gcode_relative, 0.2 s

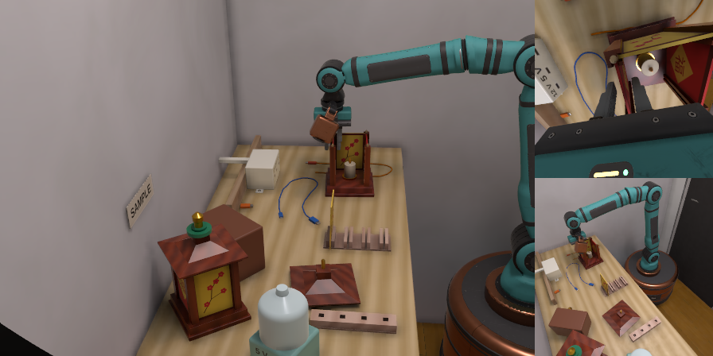R 647 -231 940, -1 0 -100, -98 20 1, 27. Camera 984 1448 1723, -7 -88 -46, -99 10 -5

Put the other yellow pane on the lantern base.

G91 G1 X0.5 Y0.6 Z22.3
